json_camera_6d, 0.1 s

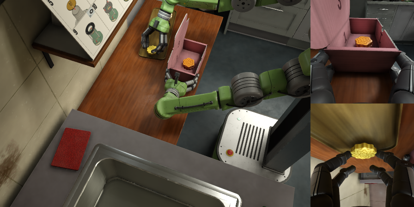R -22 -264 1301, -39 85 37, 81 50 -31, 50, tips 18 -30 147, 18 36 147, -18 24 145, -18 -24 146. L 124 -130 1235, 34 -59 73, 93 31 -19, 114, tips 18 65 147, 18 -64 147, -18 -65 148, -18 65 148. Base. Camera 1831, 0 -53 -85
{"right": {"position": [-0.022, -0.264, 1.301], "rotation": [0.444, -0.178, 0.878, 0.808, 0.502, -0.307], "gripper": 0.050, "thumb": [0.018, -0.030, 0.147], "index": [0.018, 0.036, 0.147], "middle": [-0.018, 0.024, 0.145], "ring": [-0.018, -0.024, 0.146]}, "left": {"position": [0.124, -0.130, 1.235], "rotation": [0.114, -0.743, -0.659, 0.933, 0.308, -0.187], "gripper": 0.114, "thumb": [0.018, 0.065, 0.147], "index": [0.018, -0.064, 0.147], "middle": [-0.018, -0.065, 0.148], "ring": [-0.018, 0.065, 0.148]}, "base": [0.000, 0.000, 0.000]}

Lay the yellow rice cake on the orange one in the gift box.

{"right": {"position": [-0.015, -0.281, 1.292], "rotation": [0.444, -0.177, 0.879, 0.809, 0.502, -0.307], "gripper": 0.035, "thumb": [0.018, -0.026, 0.147], "index": [0.018, 0.031, 0.147], "middle": [-0.018, 0.026, 0.146], "ring": [-0.018, -0.025, 0.146]}, "left": {"position": [0.124, -0.130, 1.235], "rotation": [0.112, -0.744, -0.659, 0.933, 0.308, -0.188], "gripper": 0.099, "thumb": [0.018, 0.042, 0.150], "index": [0.018, -0.020, 0.148], "middle": [-0.018, -0.024, 0.149], "ring": [-0.018, 0.025, 0.149]}, "base": [0.000, 0.000, 0.000]}
